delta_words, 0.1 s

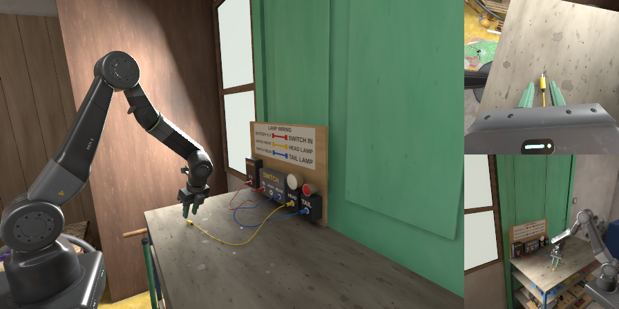R -189 398 891, -30 90 31, 72 0 70, 31. Base. Camera 450, -1 20 98, 100 7 0

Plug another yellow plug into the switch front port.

R left 2 down 19 away 4 tipaway 0
